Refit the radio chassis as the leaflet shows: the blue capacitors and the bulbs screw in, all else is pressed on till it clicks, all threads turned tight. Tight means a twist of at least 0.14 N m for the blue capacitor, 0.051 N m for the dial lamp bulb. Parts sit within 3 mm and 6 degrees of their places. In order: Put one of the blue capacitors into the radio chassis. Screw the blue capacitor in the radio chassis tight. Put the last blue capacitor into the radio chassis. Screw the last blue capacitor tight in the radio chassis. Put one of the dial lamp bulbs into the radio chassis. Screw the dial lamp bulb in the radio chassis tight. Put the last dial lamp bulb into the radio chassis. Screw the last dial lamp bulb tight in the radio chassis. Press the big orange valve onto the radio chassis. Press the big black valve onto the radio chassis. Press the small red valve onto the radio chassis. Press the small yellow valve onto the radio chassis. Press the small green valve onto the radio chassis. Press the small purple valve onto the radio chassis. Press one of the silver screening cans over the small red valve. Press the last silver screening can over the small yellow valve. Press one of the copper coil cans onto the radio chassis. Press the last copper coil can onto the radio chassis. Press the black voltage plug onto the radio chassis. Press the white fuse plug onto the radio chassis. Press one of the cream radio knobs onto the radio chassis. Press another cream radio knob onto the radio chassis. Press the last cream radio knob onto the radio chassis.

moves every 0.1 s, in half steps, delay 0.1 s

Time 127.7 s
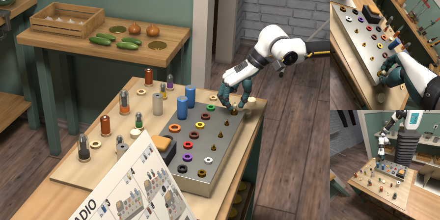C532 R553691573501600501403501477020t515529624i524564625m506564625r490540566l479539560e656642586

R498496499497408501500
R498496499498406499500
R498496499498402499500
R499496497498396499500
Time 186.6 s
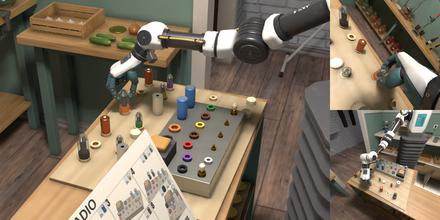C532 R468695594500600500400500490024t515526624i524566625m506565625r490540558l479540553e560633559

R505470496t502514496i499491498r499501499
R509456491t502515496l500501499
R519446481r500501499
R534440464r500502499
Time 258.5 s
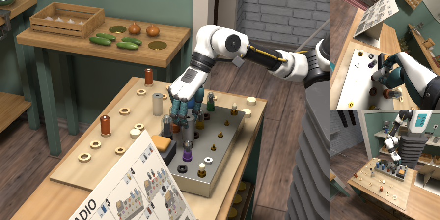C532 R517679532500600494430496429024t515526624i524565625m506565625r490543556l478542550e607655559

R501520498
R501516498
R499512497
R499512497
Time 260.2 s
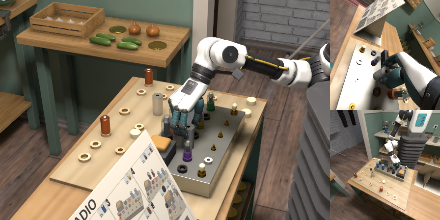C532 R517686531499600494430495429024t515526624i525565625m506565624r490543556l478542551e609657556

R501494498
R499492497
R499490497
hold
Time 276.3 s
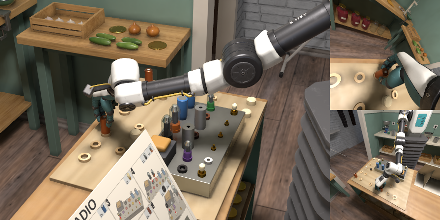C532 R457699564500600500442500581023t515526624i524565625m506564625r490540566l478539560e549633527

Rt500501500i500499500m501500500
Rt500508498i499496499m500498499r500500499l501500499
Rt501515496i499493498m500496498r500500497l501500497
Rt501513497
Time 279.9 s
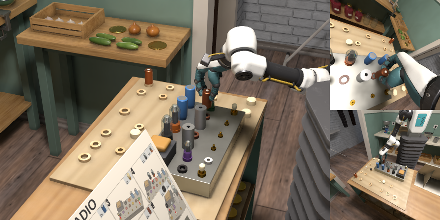C532 R532680568500600500442500581020t515528624i523564625m506563625r490543556l478541551e622660550

R501508498
hold
hold
hold
hold
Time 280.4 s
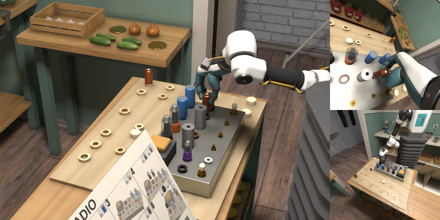C532 R532681568500600500442500581020t515528624i523564625m506563625r490543556l478541551e623660549

hold
R495498497
hold
Rt500516496i499491498
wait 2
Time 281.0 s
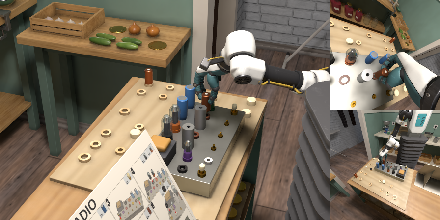C532 R531681568500600500442500581020t515528624i524564625m506563625r490543556l478541551e622660549

hold
R499506497t502519494i499490497m500492497
R499514497499500502500t503526490i498487495m500489495
R500516496m500488495
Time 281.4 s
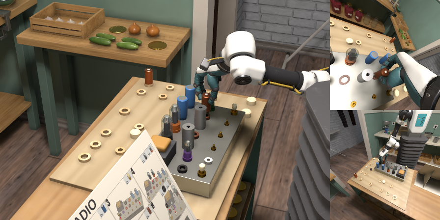C532 R531682568500600500442500581020t514528624i524564626m506563625r490543556l478541551e622660549

R499514497499500502500t503528490i498485495m500486495
R499512497i498484495
R499512497
R499512497t504528489i497485495
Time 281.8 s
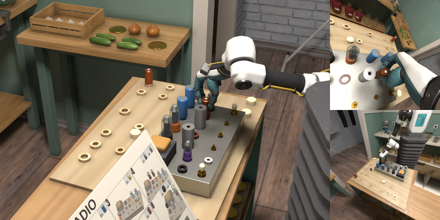C532 R532686568499600499442500581019t514529624i525563625m507563625r490543556l478541551e624660548

R499512497
R499514497
R499520497
R499524497498500499500
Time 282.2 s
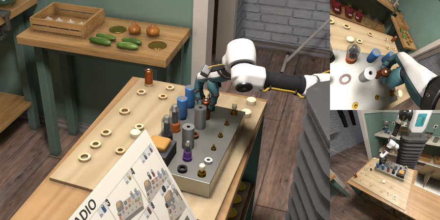C532 R531687568498600500442499581019t514529624i525563625m507563625r490543556l478541551e624660547

R501528498
hold
R499526497
hold
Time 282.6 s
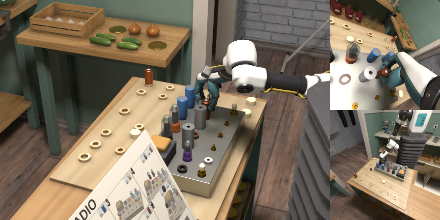C532 R531687568497600500442498581019t514528624i525562625m506562624r490543556l478541551e625660547

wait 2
R499516497
R499508497
R499500497
R500494496
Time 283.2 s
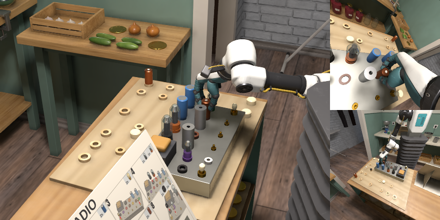C532 R531687568498600499442499581019t514528624i525562625m506562625r490543556l478541551e624660548

R500492496
R500490496
hold
hold
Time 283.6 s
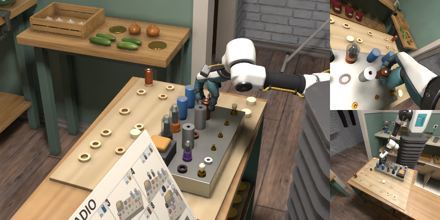C532 R532687568498600499442500581019t514529624i525563625m506562625r490543556l478541551e625660548

R499492497
R499494497t503521493i497489496m499490495
Rt501507498i499496499m500496499
Rt500499500i500501500m500501500
R499494497t500497500i500503500m500503500
Rt500496500i500505500m500505500
Rt501494500i499507500m500508500r500498504l500499504
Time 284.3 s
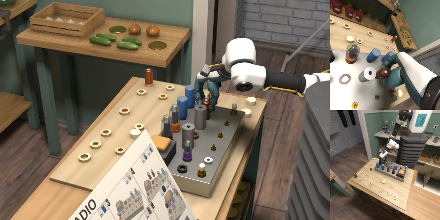C532 R531686568498600499442500581023t514526624i525565626m506564626r490543556l478541551e625660548

Rt501497500i499505500m500506500r500499504l500499503
Rm500503500r500498507l501498506
Rr500500504l500500503
R499492497r500500503l500500503
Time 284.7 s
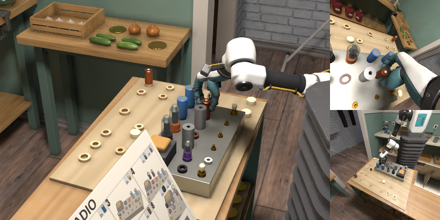C532 R531686568498600499442500581034t514522624i524571626m506571625r490541562l478540556e624660548

R499480497r500500502l500500502
R496464500500498500500r500500502
R488454505500492500500
R469452520500478500500r500500501l501500501
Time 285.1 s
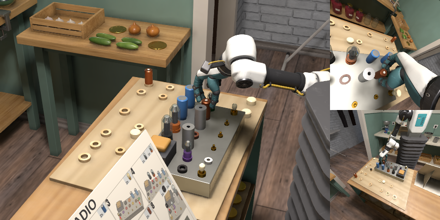C532 R531682568498600499441500581034t515522624i524571626m506571625r490541564l478540558e623659551

R452456536501462498500r500499501
R441468553501450498500
R437482562501442498500
R437494569500436500500
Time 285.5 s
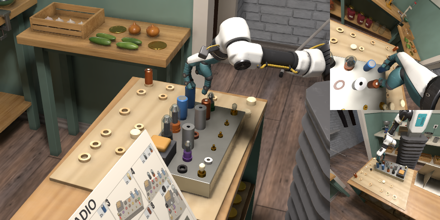C532 R522675576499600499422500563034t515522624i524571626m506571625r490540566l479540559e619643577

R440500573500434500500
R448504575499436502500
R454506575499440502500
R463510576501444503500
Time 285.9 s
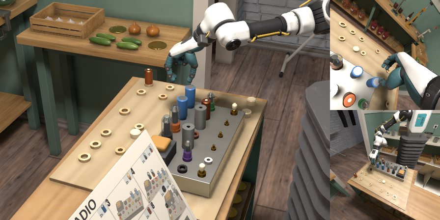C532 R511676590501600499403501524034t515522624i524571626m506571625r490540566l479540559e615622594

R470512572501448503500
R478516569501452503500
R483520568501454503500
R487526570502454501500
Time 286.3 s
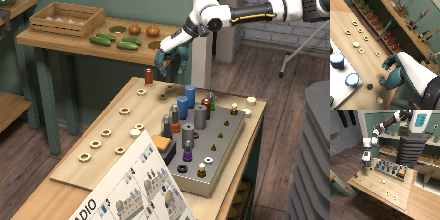C532 R506678603501600499400501494034t515522624i524571626m506571625r490540566l479540559e609621594

R489532557502460501500
R493536539502470501500
R498534521502480501500
R502524510
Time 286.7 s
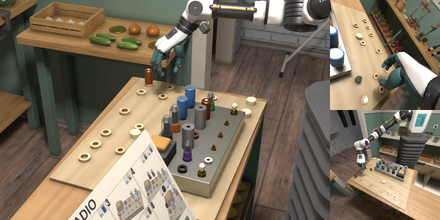C532 R504686616500600499406500467034t515522624i524571626m506571625r490540566l479540559e595627588

R502512501
hold
hold
hold
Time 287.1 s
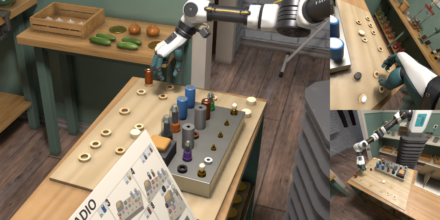C532 R503689616500600500407500464034t515522624i524571626m506571625r490540566l479540559e593628587

hold
hold
R504496500
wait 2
R502494496
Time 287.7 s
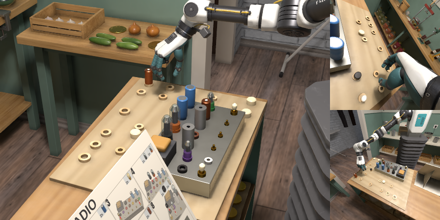C532 R504689617500600500407500464034t515522624i524571626m506571625r490540566l479540559e594628587

hold
hold
B499499501
B498497503
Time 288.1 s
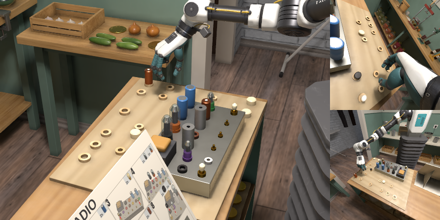C532 R504689617500600500407500464034t515522624i524571626m506571625r490540566l479540559e594627587

B496494505
B493492507
R503498499 B490489510
B488486513
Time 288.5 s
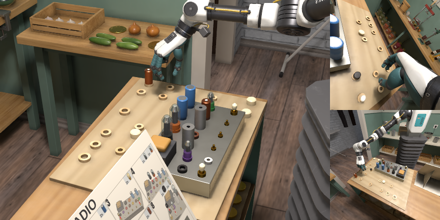C532 R503689617500600500407500463034t515522624i524571626m506571625r490540566l479540559e594627589

B487483515
B485481517
B482478519
B480476521
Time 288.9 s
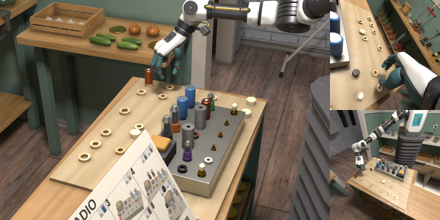C532 R503689619500600500409500459034t515522624i524571626m506571625r490540566l479540559e594628595

B479474523
B478472525
B477471527
B476469528
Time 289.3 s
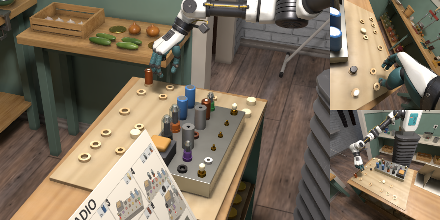C532 R502689622500600500412500453034t515522624i524571626m506571625r490540566l479540559e595628604

B474467529
B473466530
B472465531
B472464531
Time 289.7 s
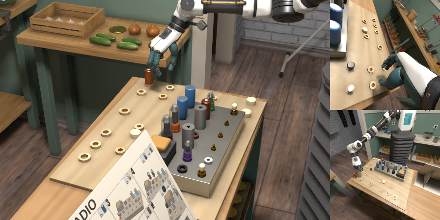C532 R500689626500600500416500445034t515522624i524571626m506571625r490540566l479540559e594628618

B471464532
B471464532
B471463533
B472464532
